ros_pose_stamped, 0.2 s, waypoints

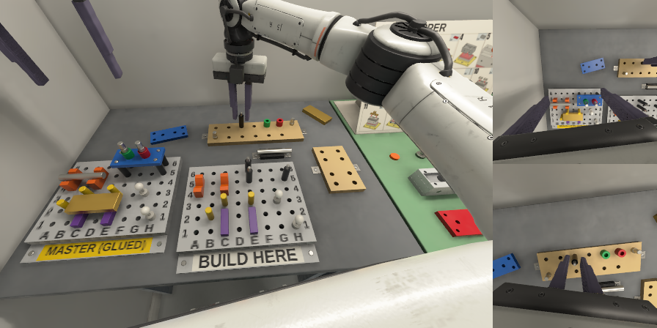R 609 -99 910, 0 0 -100, -39 -92 0, 27. L 570 234 1087, 0 0 -100, 0 -100 0, 128. Base. Head -12 51. Camera 144 -16 1254, 61 -13 -78, -21 -98 0
right_pose: {position: {x: 0.6094, y: -0.0989, z: 0.9100}, orientation: {x: 0.980, y: -0.198, z: 0.000, w: 0.002}}
right_gripper: {position: 0.0268}
left_pose: {position: {x: 0.5705, y: 0.2337, z: 1.0866}, orientation: {x: -1.000, y: 0.000, z: 0.000, w: 0.000}}
left_gripper: {position: 0.1280}
base: {forward: 0.0000, left: 0.0000, turn_left: 0.000}
head: {pan: -0.210, tilt: 0.894}

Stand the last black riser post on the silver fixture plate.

right_pose: {position: {x: 0.6094, y: -0.0986, z: 0.8992}, orientation: {x: 0.980, y: -0.198, z: 0.000, w: 0.001}}
left_pose: {position: {x: 0.5707, y: 0.2337, z: 1.0869}, orientation: {x: -1.000, y: 0.000, z: 0.000, w: 0.000}}
